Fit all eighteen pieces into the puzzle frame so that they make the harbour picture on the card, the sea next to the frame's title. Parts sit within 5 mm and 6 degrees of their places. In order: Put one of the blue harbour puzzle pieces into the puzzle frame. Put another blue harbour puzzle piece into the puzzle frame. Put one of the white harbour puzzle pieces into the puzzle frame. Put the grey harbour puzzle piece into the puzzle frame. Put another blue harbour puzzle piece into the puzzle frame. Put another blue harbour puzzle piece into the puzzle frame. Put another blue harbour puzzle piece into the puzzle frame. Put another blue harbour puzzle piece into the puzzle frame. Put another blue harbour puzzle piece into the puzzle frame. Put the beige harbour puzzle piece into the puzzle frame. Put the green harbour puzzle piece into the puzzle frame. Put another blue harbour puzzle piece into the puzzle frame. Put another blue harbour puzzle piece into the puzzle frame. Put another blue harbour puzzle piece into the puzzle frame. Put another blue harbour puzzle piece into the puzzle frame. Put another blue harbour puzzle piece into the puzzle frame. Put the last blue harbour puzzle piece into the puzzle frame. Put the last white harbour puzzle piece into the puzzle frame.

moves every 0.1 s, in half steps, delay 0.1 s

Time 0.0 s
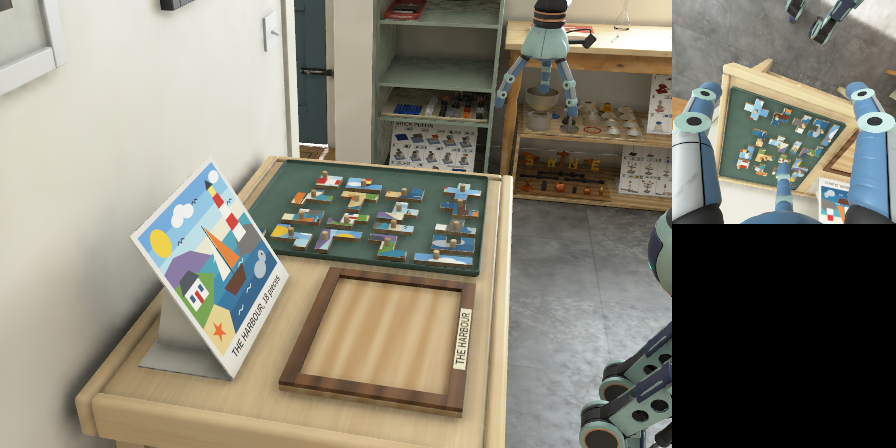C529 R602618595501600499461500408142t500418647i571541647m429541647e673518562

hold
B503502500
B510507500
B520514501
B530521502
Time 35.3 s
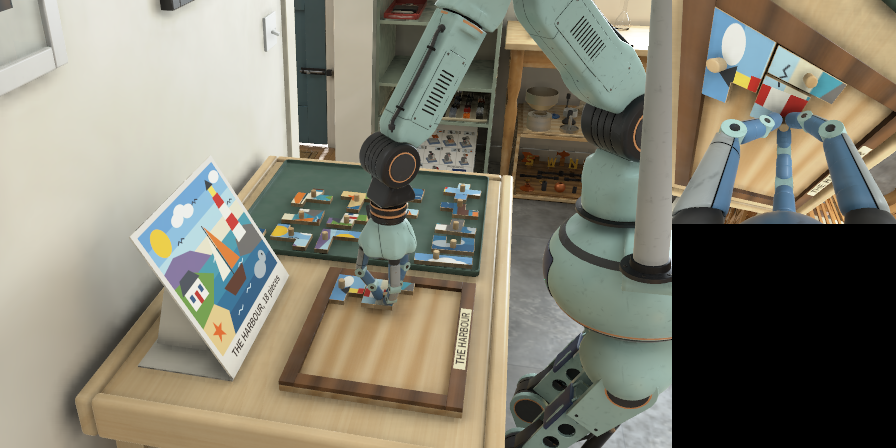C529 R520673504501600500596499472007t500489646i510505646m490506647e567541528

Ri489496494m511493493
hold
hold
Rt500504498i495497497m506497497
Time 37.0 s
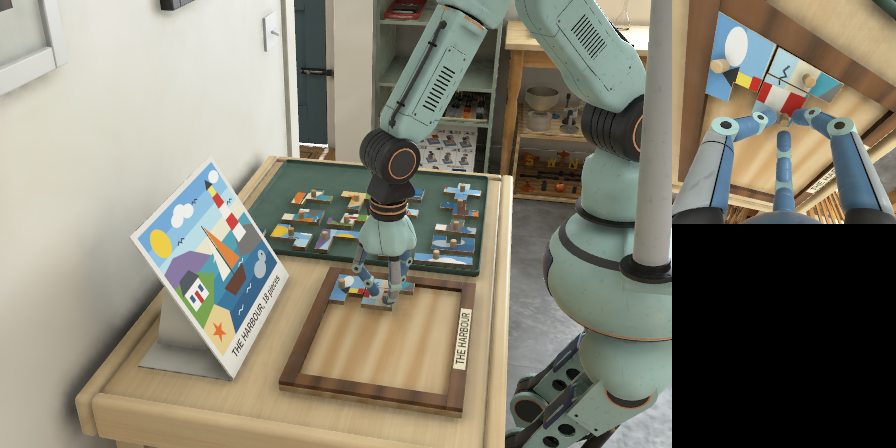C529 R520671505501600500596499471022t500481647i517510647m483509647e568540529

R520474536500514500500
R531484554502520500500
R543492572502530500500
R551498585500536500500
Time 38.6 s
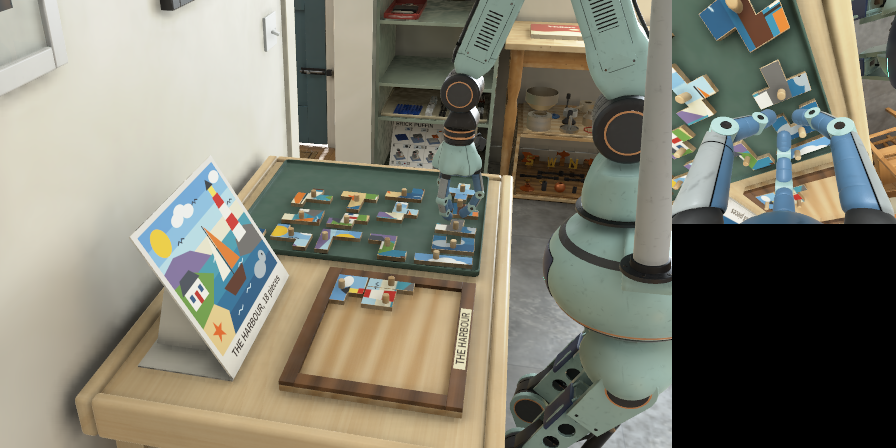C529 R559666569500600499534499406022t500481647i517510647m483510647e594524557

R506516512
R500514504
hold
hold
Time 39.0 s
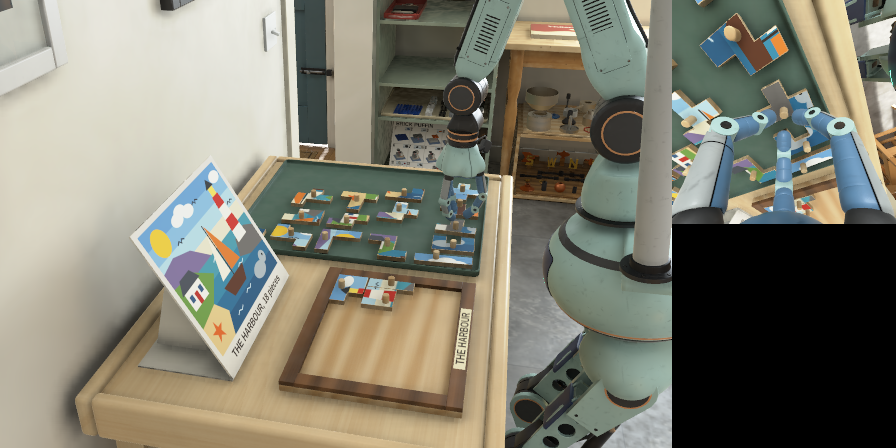C529 R561670572501600499530499404022t500481647i517510647m483510647e591526560

hold
hold
R500512500500502502500
R500524500
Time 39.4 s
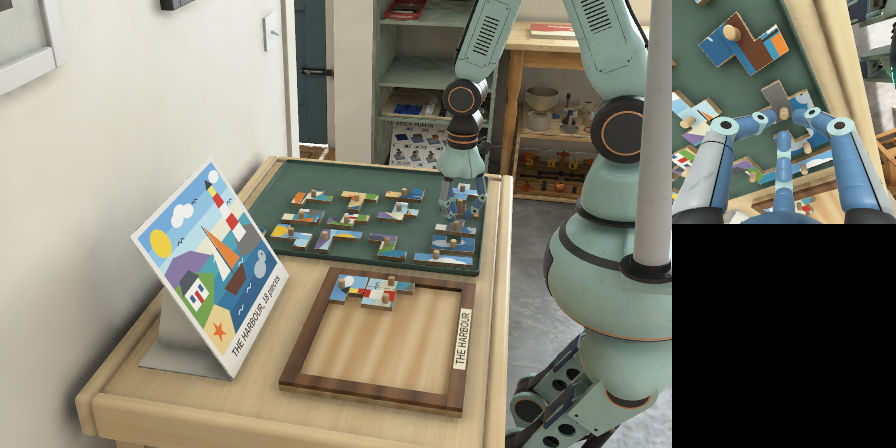C529 R561669572501600500530499405022t500481647i517510647m483510647e591526560

R500528500
R500524500
hold
hold
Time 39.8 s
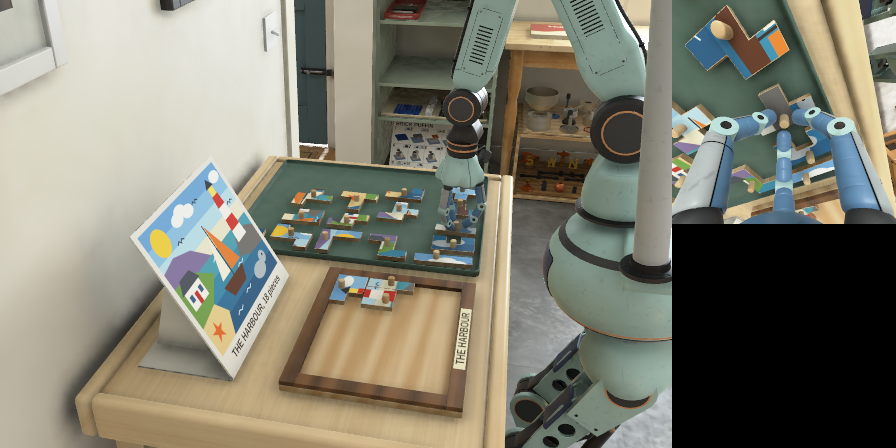C529 R561675572501600500529499404022t500481647i517510647m483510647e585529562

hold
R500502500t500505500i495497500m505497500
hold
Rt500505500m505497500
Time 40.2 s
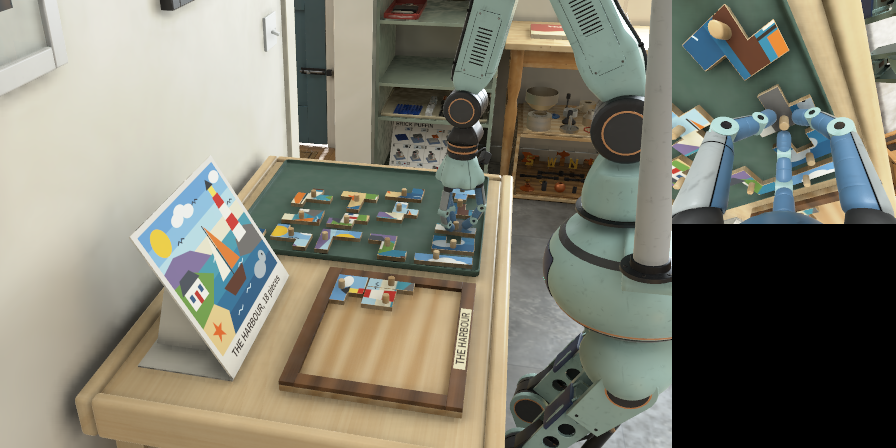C529 R561675572500600500529499404018t500483647i515509647m485508647e585529563

Rt500505500i495497500m506497500
Rt500505500i495497500m505497500
Rt500503500i495497500m502499499
Rt500503498i496498497m505497496
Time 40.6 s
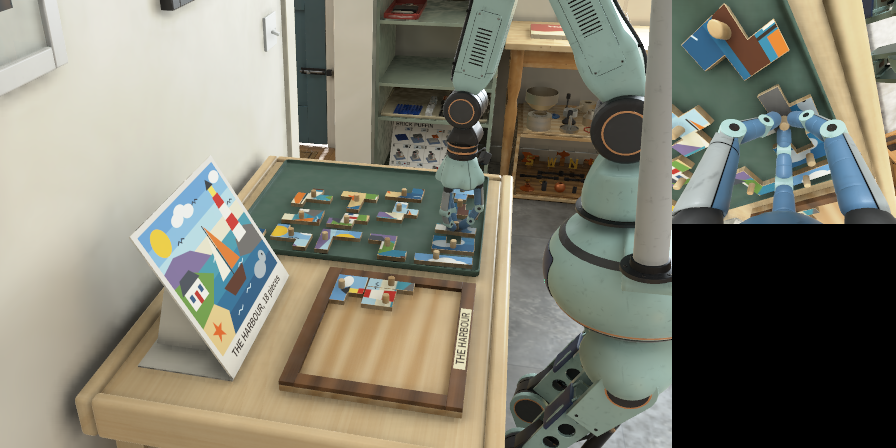C529 R561675572500600500529500404009t500488647i511506648m489506648e585529563

Rt500506496i492495494m509494494
Rm510494494
Rm509495495
hold
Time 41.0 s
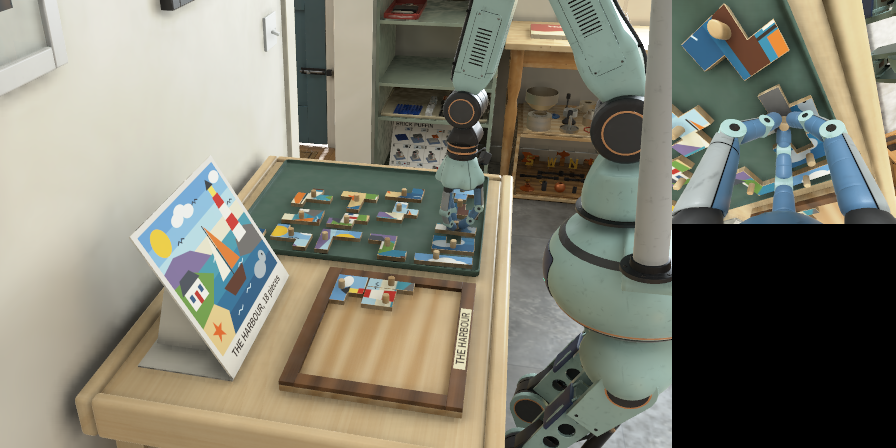C529 R561675572501600500529499404007t500488646i510506646m490506647e585529563

Ri492496496
hold
hold
R500484500
R500468498
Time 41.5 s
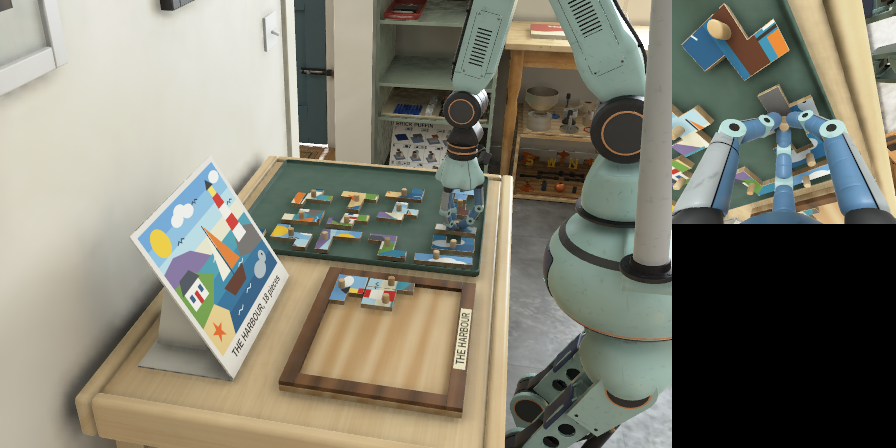C529 R561675572501600500529499404007t500488646i510506646m490506647e585529563

R498458490
R492456480
R484462462
R477470440500498500500
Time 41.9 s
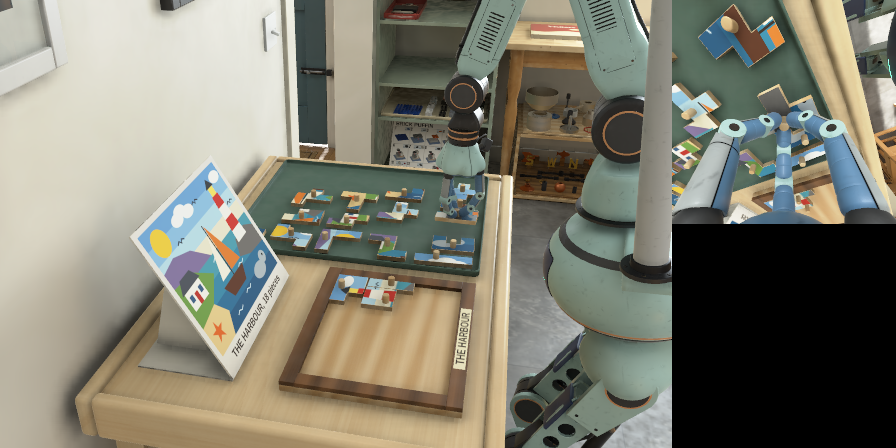C529 R560666569500600500529500404007t500488646i510506646m490506647e593524558

R469484418
R461496402498498500500t500507497i491495495m510495495
R459500394t500508496i490494494m511494494
R459500392498498500500i489494494
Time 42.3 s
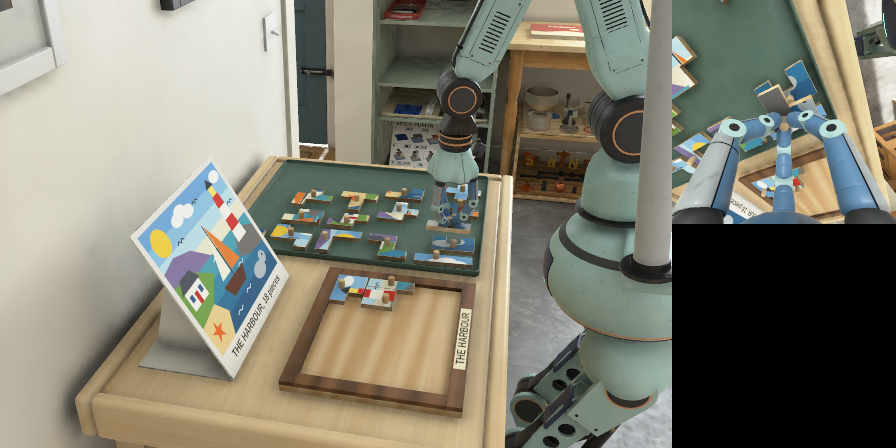C529 R553663551501600501530500405007t500489646i510506646m490506647e595523551

R459502390498496500500
R459502392
R459502392496498500500
R461502396
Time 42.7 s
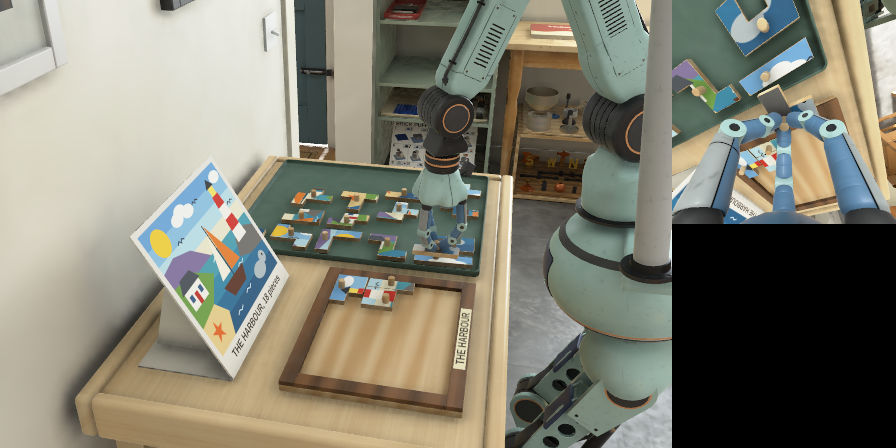C529 R544663527501600501532501405007t500489646i510506646m490506647e588526543

R465504412498498500500
R473506430
R481512452
R490518472t500507497i491495495m509494495
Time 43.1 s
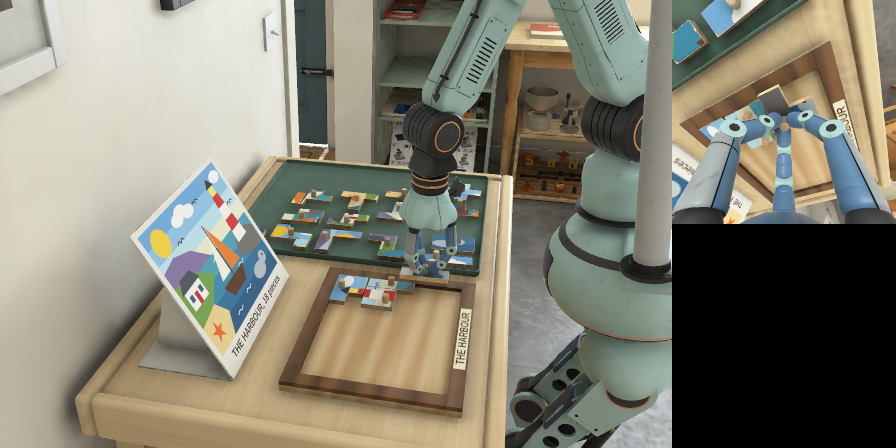C529 R536664509501600501533501406007t500489646i510506646m490506647e580530533

R496522488t500506498i492496496m508495496
R498524496t500505498
R498522500
R500518500
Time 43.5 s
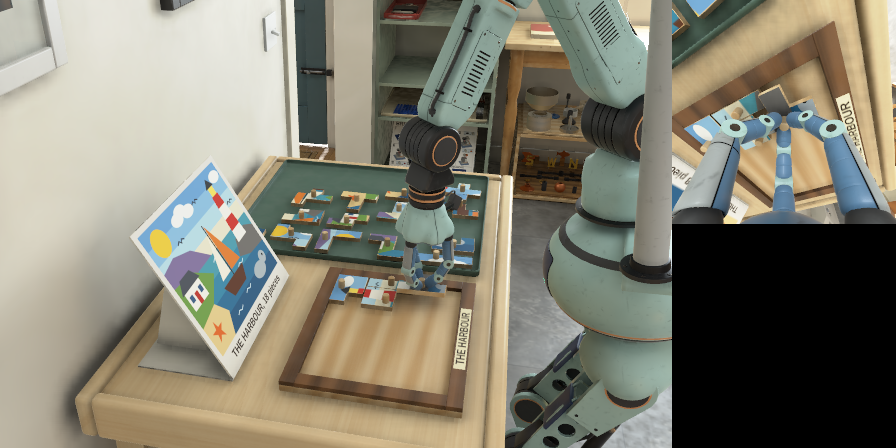C529 R536669507501600500533500406007t500488647i510506646m490506647e577533531

hold
hold
hold
R500502502500496502500
R498504502
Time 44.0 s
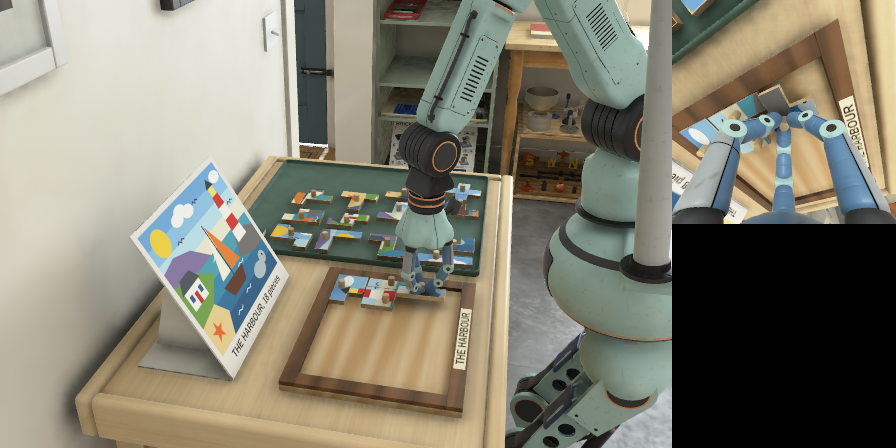C529 R536670507501600500533500406007t500488647i510506646m490506647e576534531

R498506500500496500500
R500510500500498500500
R500512500
R500512502
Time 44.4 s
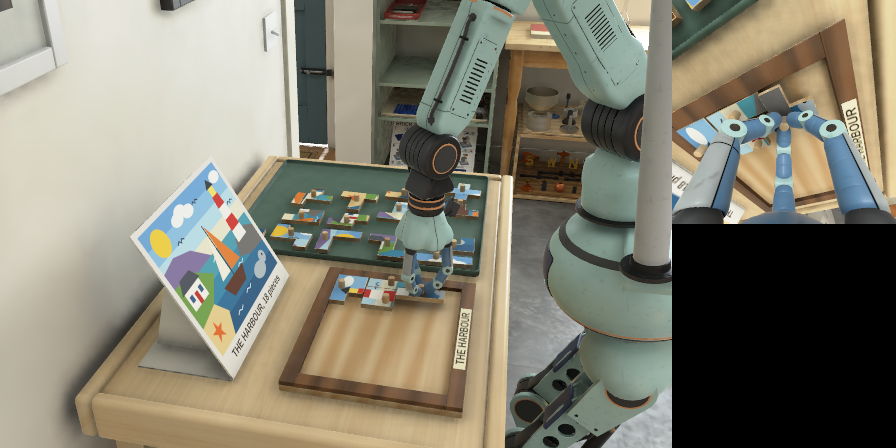C529 R536672507500600500536500407007t500488647i510506646m490506647e574535530

R498510502
R498506502
R498502502
hold
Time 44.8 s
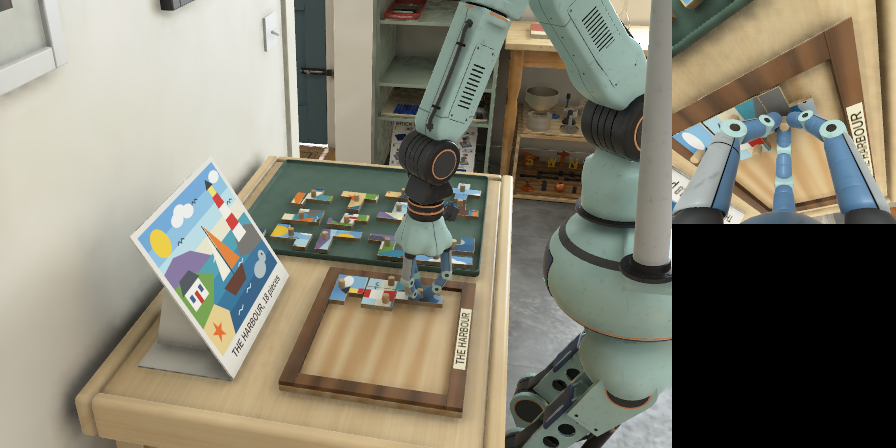C529 R535674508500600500536500407007t500488647i510506647m490506647e573536530

hold
Rt500504498i494497497m506497497
Rt500501499i498499499m502499499
Rt500499500i501501500m499500500
Rt500497500i503502500m497501500
Rt500495500i504502500m496502500
Rt500493500i505503500m494504500
Rt500495500m496503500
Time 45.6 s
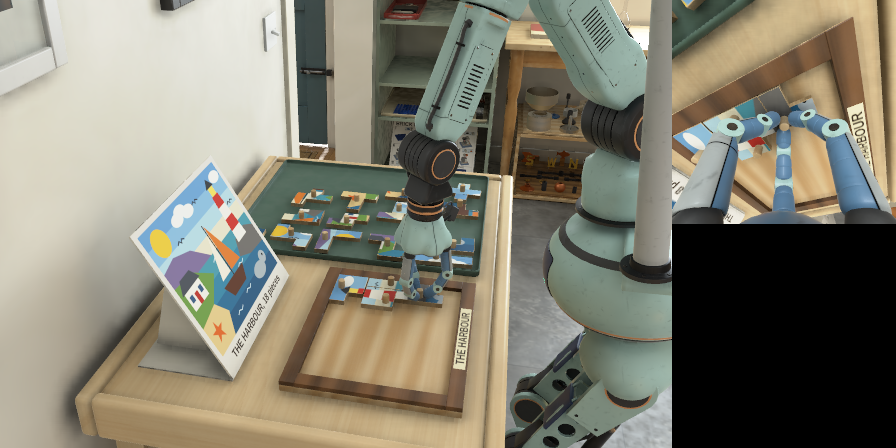C529 R535674508500600500536500407013t500485647i513508647m487507647e573536530

Rt500498500i502501500
hold
hold
R500486500
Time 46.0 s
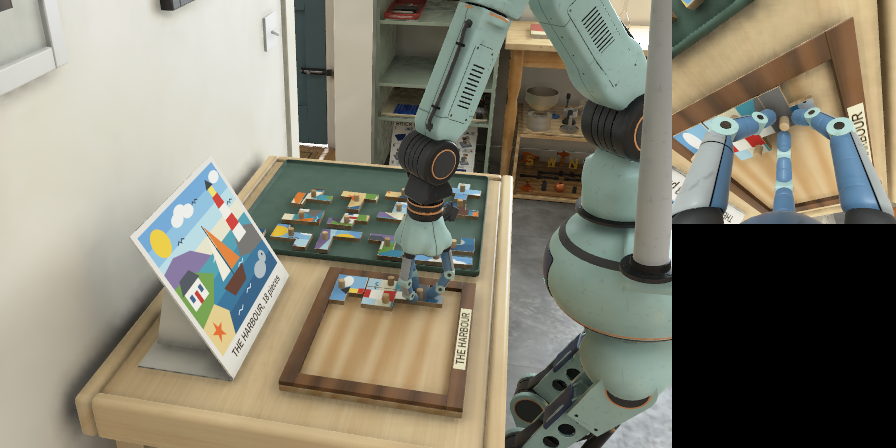C529 R535674508500600500536500407022t500481647i516509647m484510647e573536530

R500472502
R494466508
R488468518
R474474534500504498500
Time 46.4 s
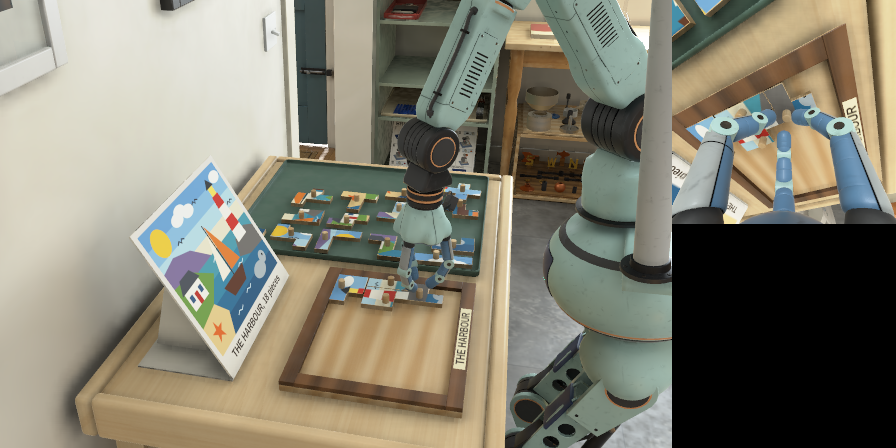C529 R534668509500600500536500407022t500481647i516509647m483510647e577533532

R463482552500506498500
R449492573500508500500
R439498587500510500500
R433500595500510500500
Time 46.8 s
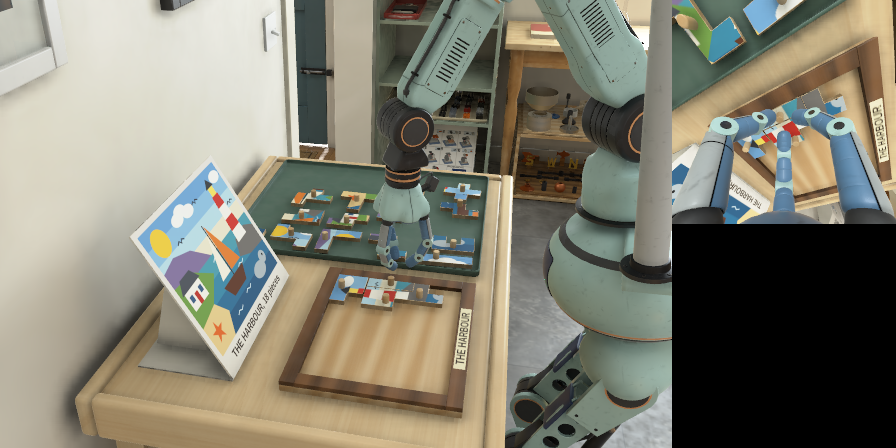C529 R525665522501600499531499405022t500481647i516509647m483510647e576532538

R433500595502510500500
R435500593502510500500
R435500595502510500500
R433500595502510502500
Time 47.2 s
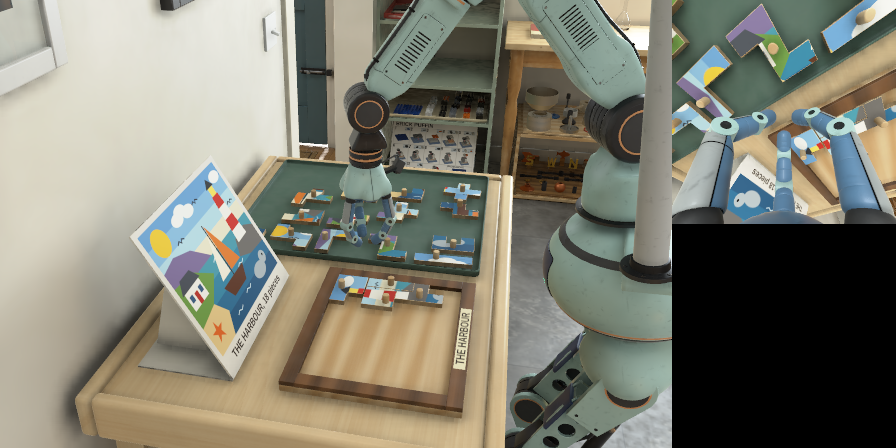C529 R511665543501600499524499403022t500481647i516509647m483510647e570537546

R433500593502510502500
R433500593502510502500
R433500595502510500500
R433500595502510500500
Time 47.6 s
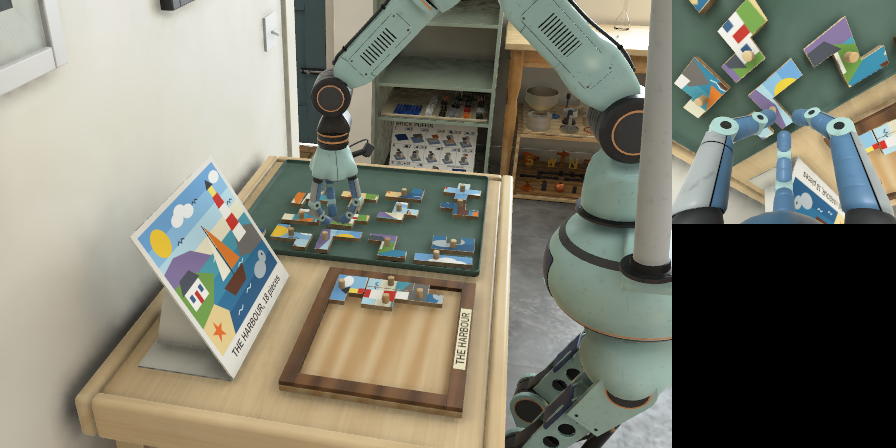C529 R496665563501600499516499401022t500481647i516509647m483510647e563544555

R435502591502510502500
R447506577502508502500
R459510560500506502500
R470516540500506502500
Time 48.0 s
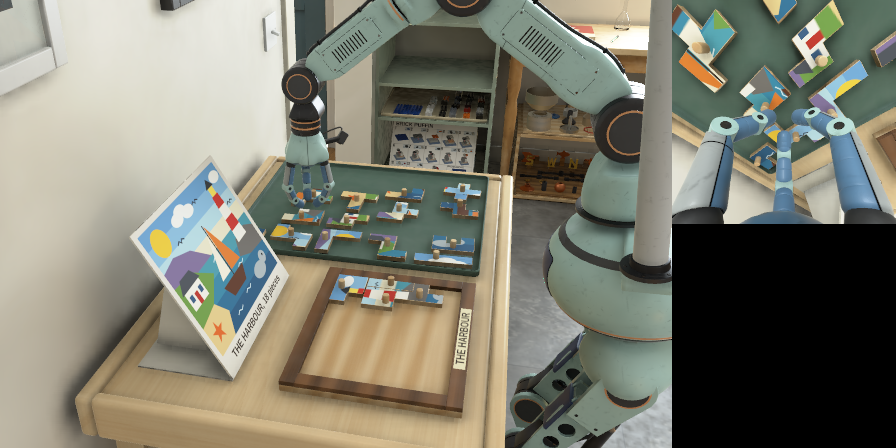C529 R484666582501600499510499400022t500481647i516509647m483510647e555554564

R482520524
R492518510
R498514502
R500508500
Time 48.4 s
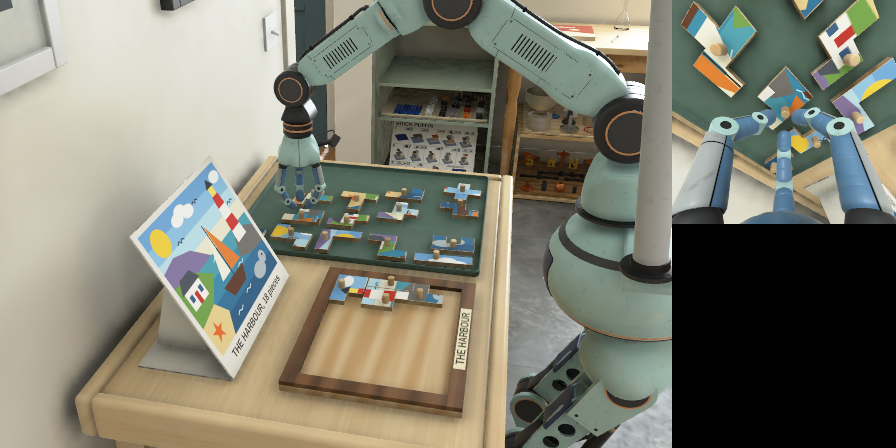C529 R480669586500600499508499400022t500481647i516509647m483510647e552560567

hold
hold
R500512498
R502524498502500498500
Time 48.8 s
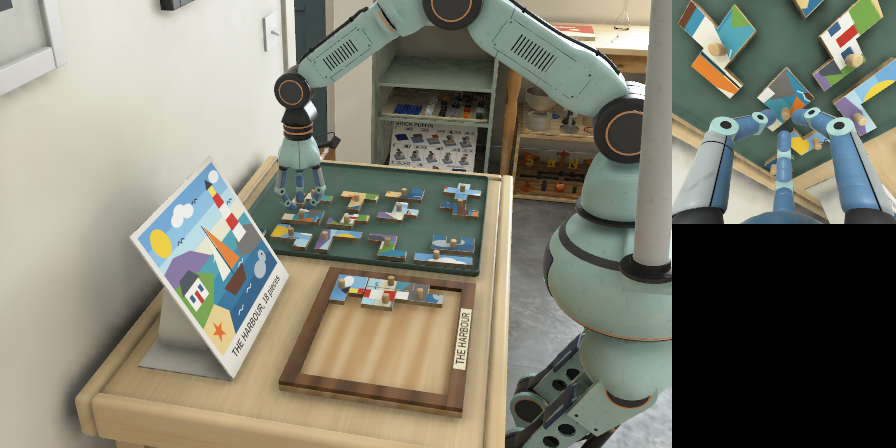C529 R480671586500600499508499400022t500481647i516509647m483510647e551561567

R502526498
R500522498
R500514498
hold
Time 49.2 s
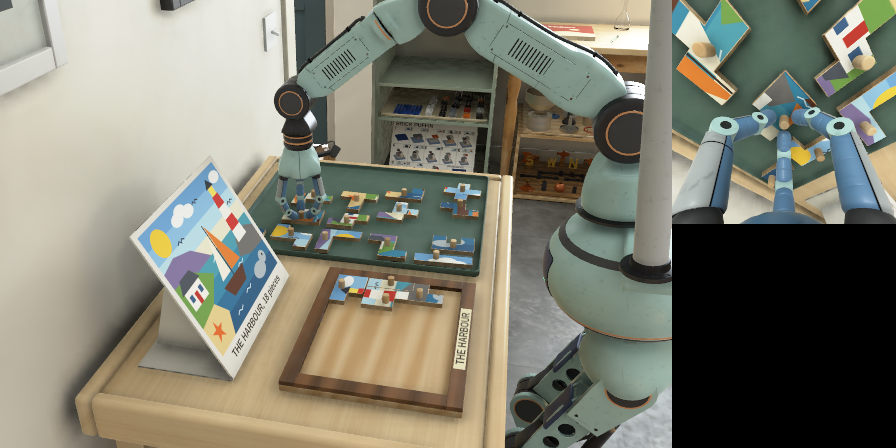C529 R481676586501600500508500400022t500481647i516509647m483510647e550563567

hold
Rt500505500i495497500m505497500
hold
Rt500505500i495497500m505497500
Rt500505500i495497500m506497500
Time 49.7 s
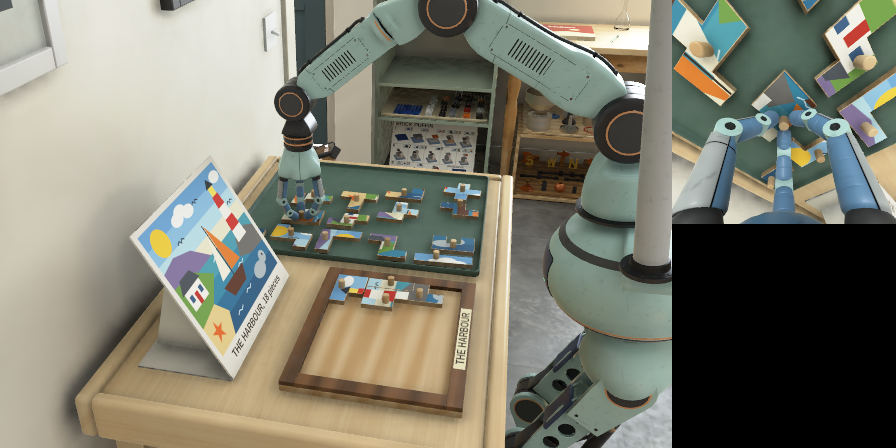C529 R481676586501600500508500400012t500486647i512507647m488507647e549564567

Rt500505500i495497500m505497500
Rt500501500i499499499
Rt500503498i495497497m505497497
Rt500506496i491495494m509494493
Rt500509495i487493493m512493492
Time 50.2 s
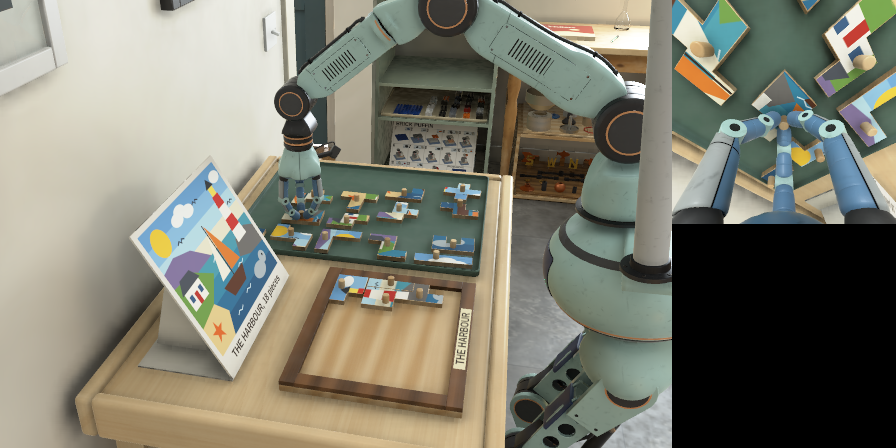C529 R481676586501600500508500400009t500487647i511506647m490506648e550564567

Ri488494493
Rm511494494
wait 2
R500484500
R500468498
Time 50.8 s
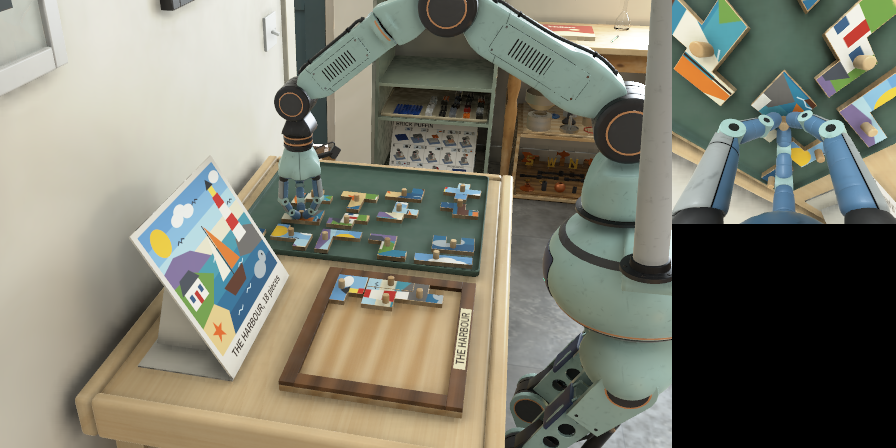C529 R481676586501600500508500400007t500488646i510505646m490505647e550563567

R506458492
R512456480
R520460460500502500500
R529470440
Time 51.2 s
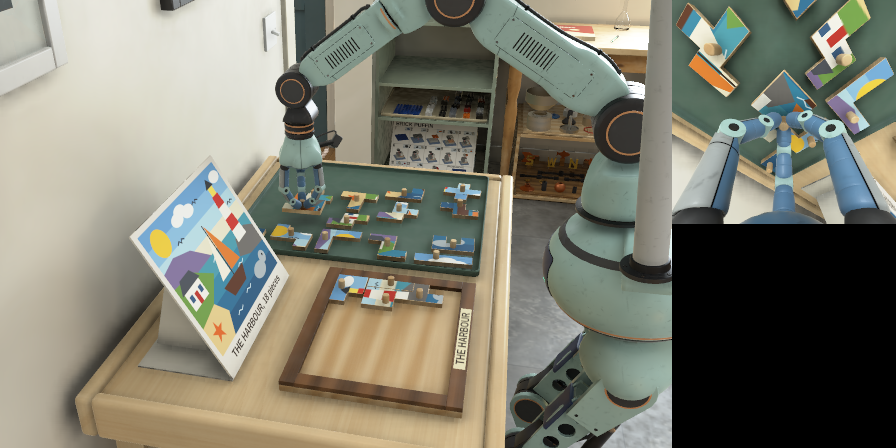C529 R482666583501600500507500400007t500488646i510505646m490505647e554556564

R541484416
R551494399
R555500391
R555500391500502498500
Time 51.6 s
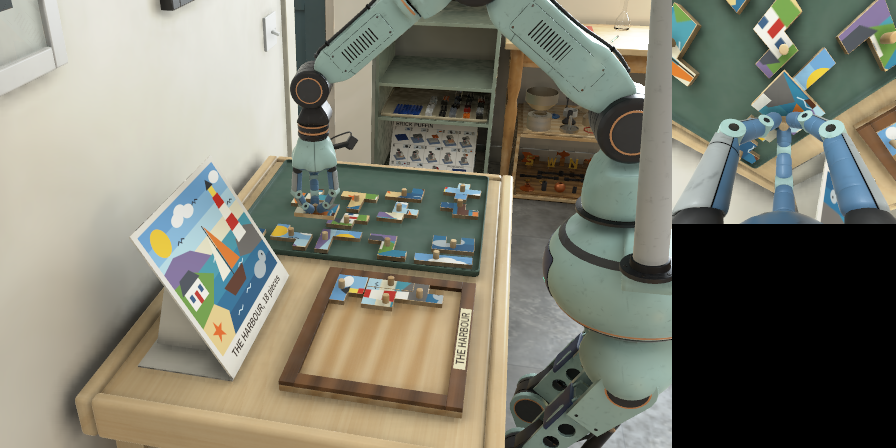C529 R490663566501600501507501400007t500488646i510505646m490505647e559548557

R555500391
R555500391
R555500389
R555500391498502500500
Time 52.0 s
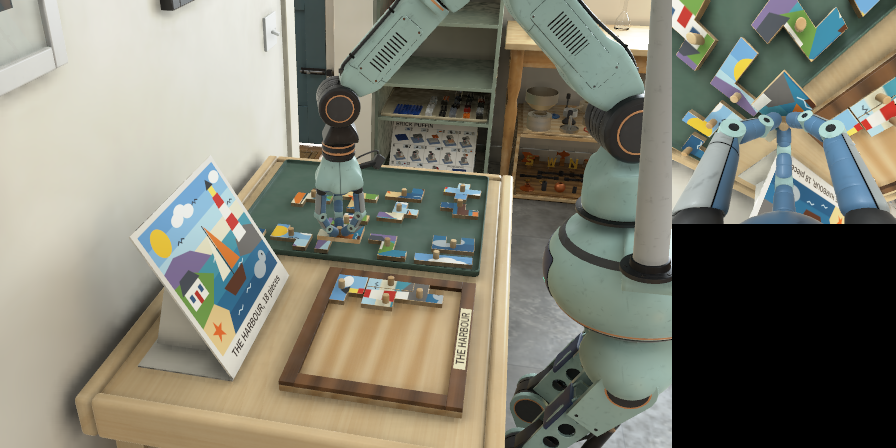C529 R502664543501600501506501400007t500488646i510505646m490505647e565541546

R555500391
R555500391
R553500389
R551500393498502498500
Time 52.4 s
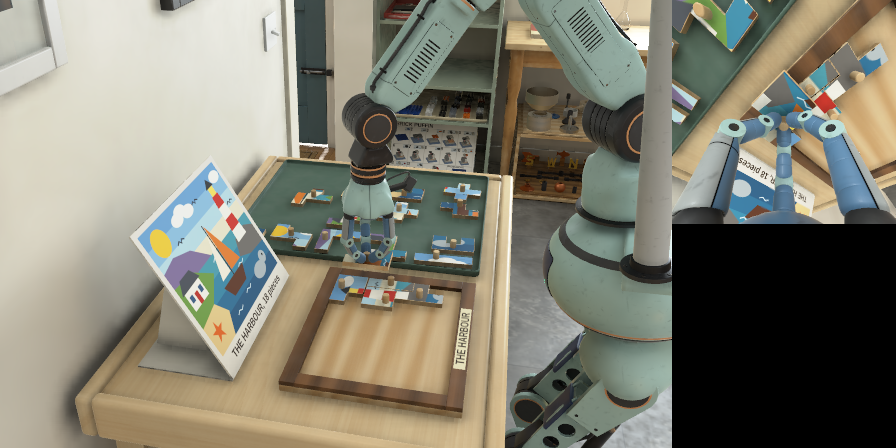C529 R516663516501600501505501400007t500488646i510505646m490505647e572536534

R545502409
R535506432
R523512454
R514516472
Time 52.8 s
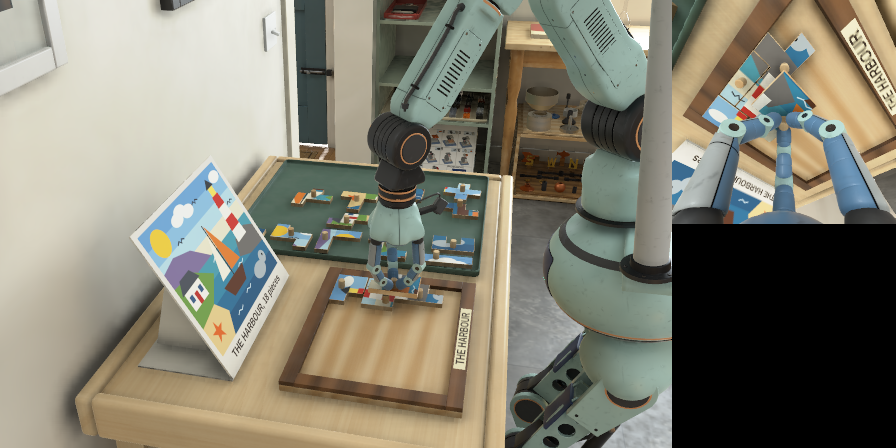C529 R524664499501600501504501400007t500488646i510505646m490505647e574536527

R506520488i490493494
R500522496
R498522500498500500500
R500516500
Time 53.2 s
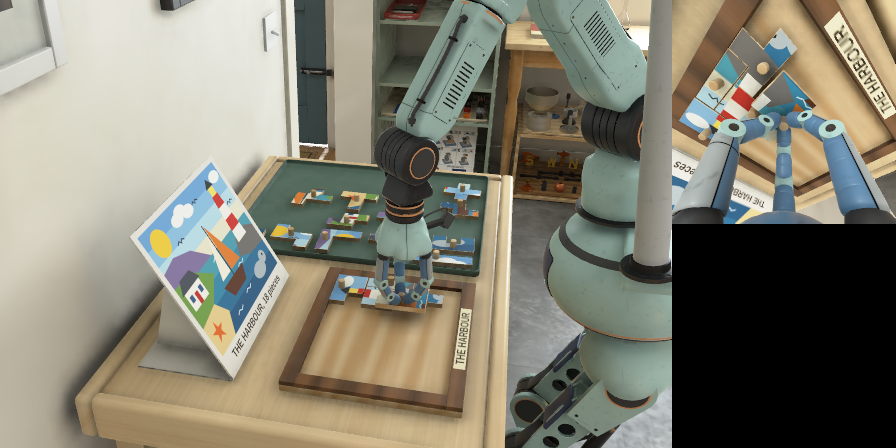C529 R526669495501600501504501400007t500488646i510505646m491505647e571539524

R500508500
R500502500
hold
hold
R500502502500502500500
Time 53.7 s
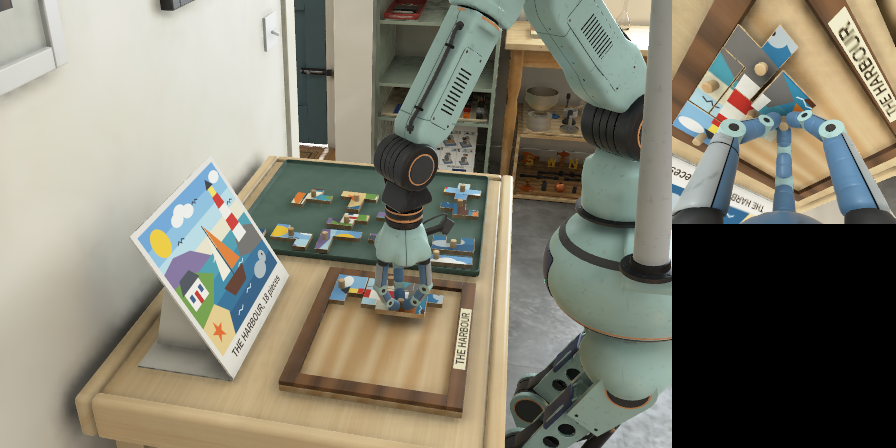C529 R526670495501600500504500400007t500488646i510505646m491505647e571539524

R500504502
R500508502
R500510500
R500510500
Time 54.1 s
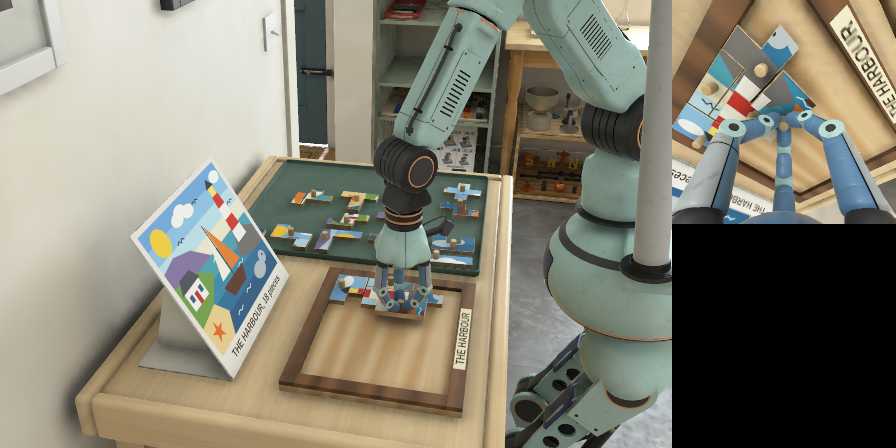C529 R526672495501600500503500400007t500488646i510505646m491505647e570540524

R500510500
R498510502
R498506504
R498502504
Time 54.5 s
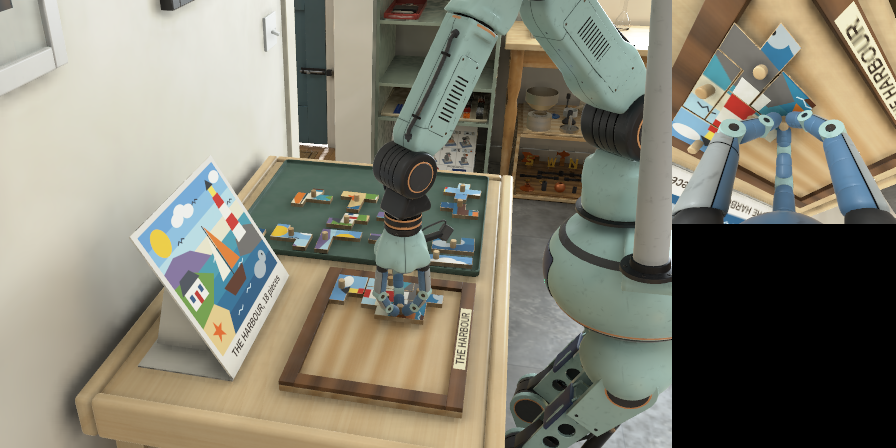C529 R525674496501600500503500400007t500488646i510505646m491505647e569541523

hold
Ri489494494m510493493
hold
Rt500506497i492496496m508495495
Rt500502499i497498499m503498499
Rt500499500i501500500m499501500
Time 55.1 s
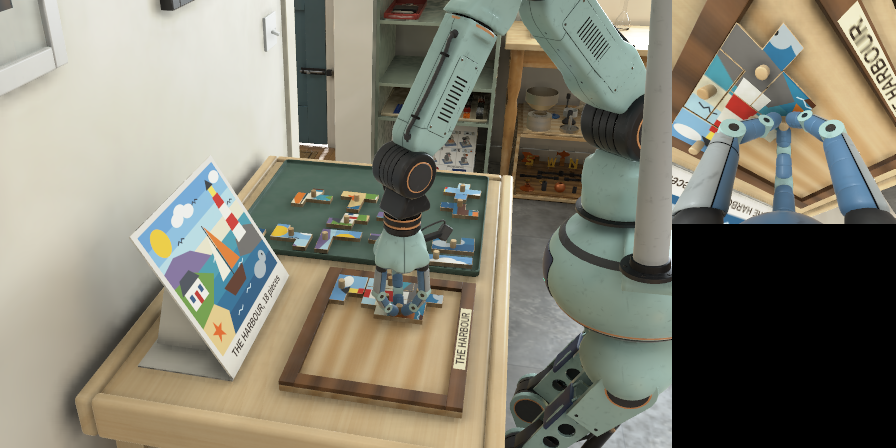C529 R525674496501600500503500400007t500488646i510505647m490505646e569541524

Rt500497500i503501500m497502500
Rt500495500i504502500m496503500
Rt500493500i506504500m494504500
Rt500496500i504503500m496503500
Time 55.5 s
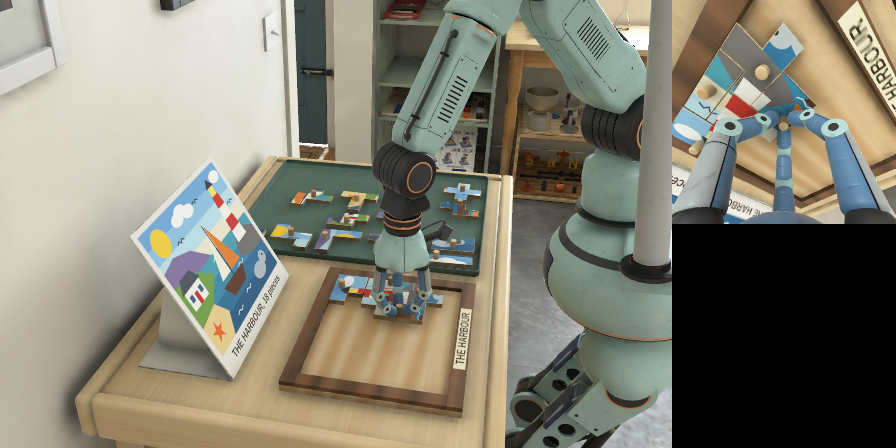C529 R525674496501600500503500400015t500484646i513507647m487508647e569541524

Rm497501500
Rm499500500
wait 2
R500486500
R500472502
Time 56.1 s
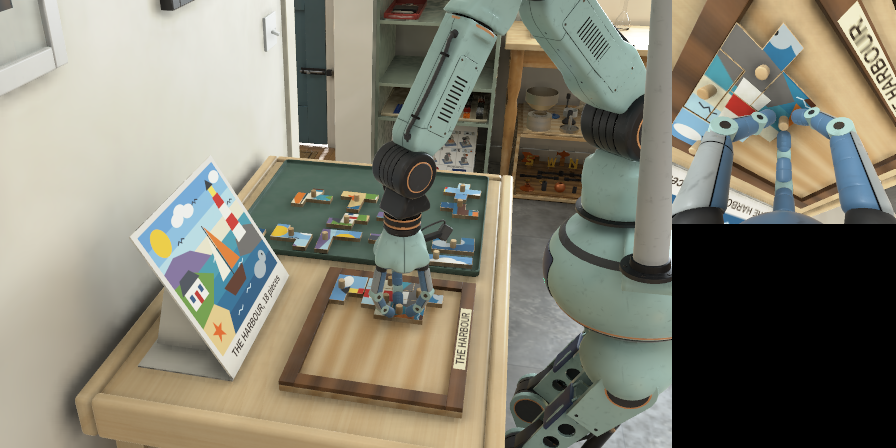C529 R525674496501600500503500400022t500480646i517509647m484509647e569540524

R504466508
R510470518
R518476534500498500500
R529482552
